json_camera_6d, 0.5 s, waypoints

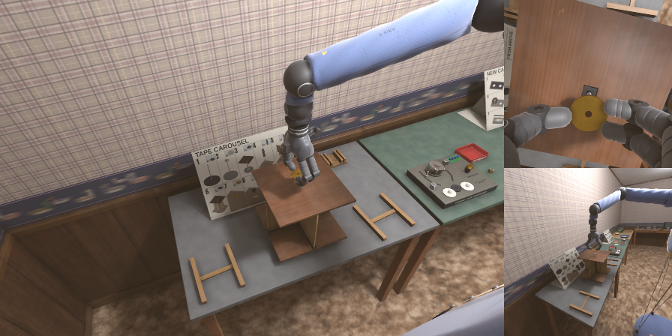R 152 22 999, 9 72 69, 49 57 -66, 36, tips 0 -31 159, 15 28 160, -15 27 160. Base. Camera 1017, -8 -72 -68
{"arm": {"position": [0.152, 0.022, 0.999], "rotation": [0.868, -0.397, 0.299, 0.488, 0.567, -0.663], "gripper": 0.036, "thumb": [0.000, -0.031, 0.159], "index": [0.015, 0.028, 0.160], "middle": [-0.015, 0.027, 0.160]}, "base": [0.000, 0.000, 0.000]}

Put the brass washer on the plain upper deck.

{"arm": {"position": [0.164, 0.038, 1.022], "rotation": [0.869, -0.388, 0.308, 0.489, 0.570, -0.660], "gripper": 0.021, "thumb": [0.000, -0.028, 0.157], "index": [0.015, 0.024, 0.158], "middle": [-0.015, 0.024, 0.159]}, "base": [0.000, 0.000, 0.000]}
